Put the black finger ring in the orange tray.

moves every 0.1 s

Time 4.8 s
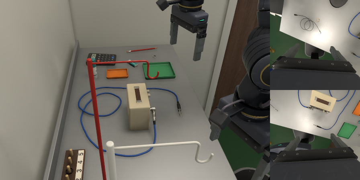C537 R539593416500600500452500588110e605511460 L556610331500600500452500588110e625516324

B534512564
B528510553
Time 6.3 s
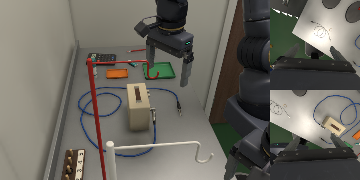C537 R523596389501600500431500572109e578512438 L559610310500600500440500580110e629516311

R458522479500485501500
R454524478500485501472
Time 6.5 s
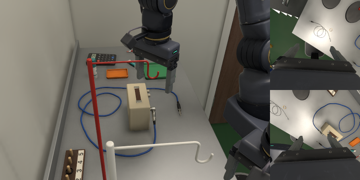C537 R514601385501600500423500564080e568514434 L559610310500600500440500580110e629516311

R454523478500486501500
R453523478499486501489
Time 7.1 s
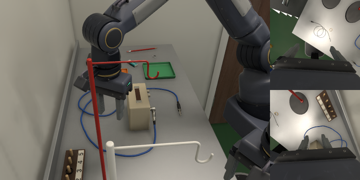C537 R485616371501600500407500538045e540530419 L559610310500600500440500580110e629515311

R457529479499486501500
R460533480499486501500
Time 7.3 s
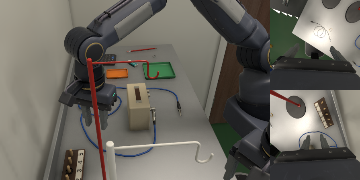C537 R476622366501600500404501528034e533538414 L559610310500600500440500580110e629515311

R462538481500486501500
R465541483500485501500
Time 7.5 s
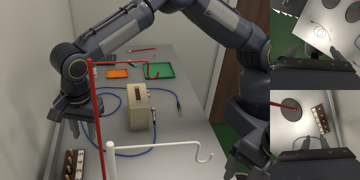C537 R468630363501600500402501519034e527547408 L559610310500600500440500580110e629515311

R471540486500485501500
R478536489499486501500
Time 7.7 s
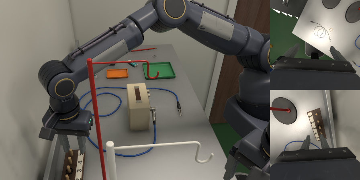C537 R462639359501600500400501508034e523558403 L559610310500600500440500580110e629515311

R485528492499486501500
R490521495500487501500
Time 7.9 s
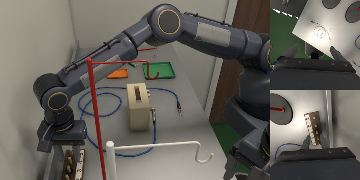C537 R458645358501600500400501498034e520565400 L559610310500600500440500580110e629515311

R495511498500491501500
R499503499
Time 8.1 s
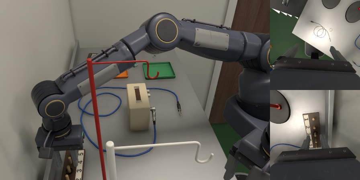C537 R456648357501600500400501491034e520569399 L559610310500600500440500580110e629515311

hold
hold
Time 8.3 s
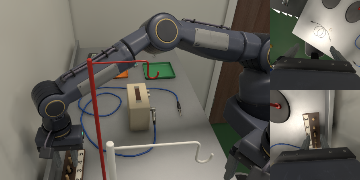C537 R456648357500600500400500490034e520568399 L559610310500600500440500580110e629515311

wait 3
R502498499
hold
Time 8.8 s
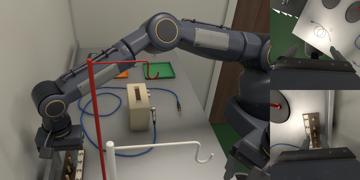C537 R456648357500600500400500490034e520568399 L559610310500600500440500580110e629515311

hold
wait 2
R501501500
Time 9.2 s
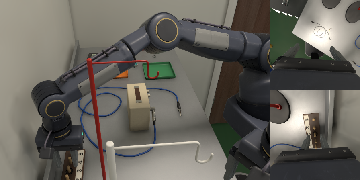C537 R456648357500600500400500490034e520568399 L559610310500600500440500580110e629515311

R501504501
R501505501
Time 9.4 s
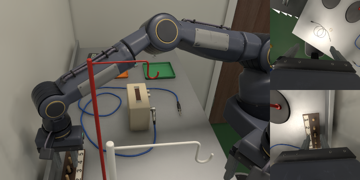C537 R456649357500600500400500490034e520569399 L559610310500600500440500580110e629515311

R501505501
R500505500
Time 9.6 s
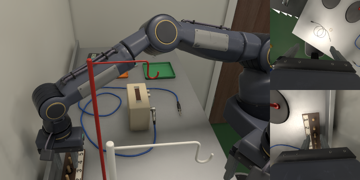C537 R456650357500600500400500490034e519569399 L559610310500600500440500580110e629515311

R500505500
R501505500
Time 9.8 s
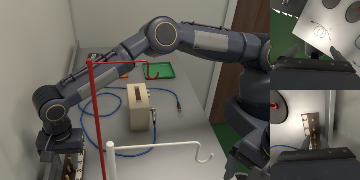C537 R456651357500600500400500490034e519570398 L559610310500600500440500580110e629515311

R501505501
R501505501
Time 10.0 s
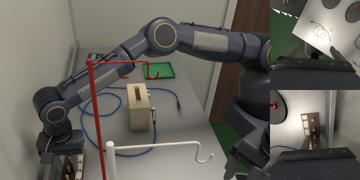C537 R456653357500600500400500490034e519571398 L559610310500600500440500580110e629515311

R501505500
R501505500
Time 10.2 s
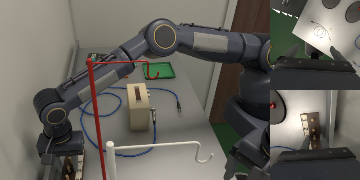C537 R456654357500600500400500490034e519572398 L559610310500600500440500580110e629515311

R501504500
R501503500
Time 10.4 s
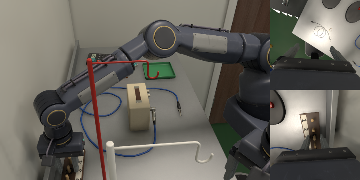C537 R456655357500600500400500490034e519573398 L559610310500600500440500580110e629515311

R501503500
R501503500
